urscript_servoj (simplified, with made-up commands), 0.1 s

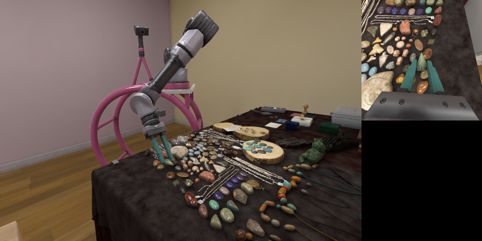R joints 61 74 -45 107 99 78 20, 278 -716 46, 44 -41 -80, -67 -74 0, 27. Camera 429 -1328 374, -14 95 -28, 99 14 -3
servoj([1.0639, 1.2918, -0.7813, 1.8629, 1.7197, 1.3631, 0.3453])
rq_move(169)

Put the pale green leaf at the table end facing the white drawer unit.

servoj([1.0792, 1.2956, -0.7847, 1.8554, 1.7187, 1.3626, 0.3543])
rq_move(175)
